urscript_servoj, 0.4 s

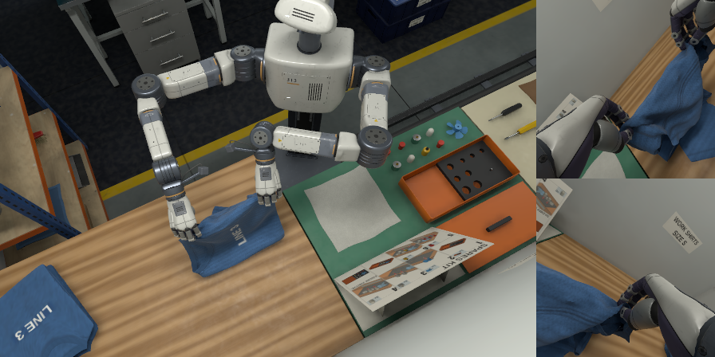R joints 100 60 -94 90 90 -43 6, 669 -289 1036, 23 11 -97, 87 43 26, 0, tips 16 45 122, 24 56 125, 4 56 126, -13 50 122, -27 51 110. L joints 103 2 -89 96 61 -101 102, 524 -91 1038, 10 3 -99, -97 -21 -10, 2, tips 17 -43 122, 22 -62 126, 4 -60 126, -13 -54 122, -28 -55 109. Torso joints 641. Base. Camera 985 36 2201, -41 -10 -91, -14 99 -4
servoj([1.7376, 1.0525, -1.6360, 1.5758, 1.5724, -0.7482, 0.0970]) # right
rq_move(255) # right
set_thumb([0.016, 0.045, 0.122]) # right
set_index([0.024, 0.056, 0.125]) # right
set_middle([0.004, 0.056, 0.126]) # right
set_ring([-0.013, 0.050, 0.122]) # right
set_little([-0.027, 0.051, 0.110]) # right
servoj([1.7917, 0.0380, -1.5549, 1.6754, 1.0645, -1.7632, 1.7740]) # left
rq_move(249) # left
set_thumb([0.017, -0.043, 0.122]) # left
set_index([0.022, -0.062, 0.126]) # left
set_middle([0.004, -0.060, 0.126]) # left
set_ring([-0.013, -0.054, 0.122]) # left
set_little([-0.028, -0.055, 0.109]) # left
set_torso([0.641])
set_base([0.000, 0.000, 0.0000])

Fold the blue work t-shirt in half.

servoj([1.7383, 0.9228, -1.6491, 1.5042, 1.6087, -0.7296, 0.0706]) # right
set_thumb([0.019, 0.069, 0.109]) # right
set_index([0.020, 0.039, 0.118]) # right
set_middle([0.005, 0.046, 0.121]) # right
servoj([1.7867, 0.1323, -1.5514, 1.7485, 1.0684, -1.8023, 1.8078]) # left
rq_move(255) # left
set_thumb([0.019, -0.067, 0.110]) # left
set_index([0.020, -0.044, 0.118]) # left
set_middle([0.005, -0.050, 0.121]) # left
set_ring([-0.013, -0.053, 0.122]) # left
set_base([0.000, 0.000, -0.0665])
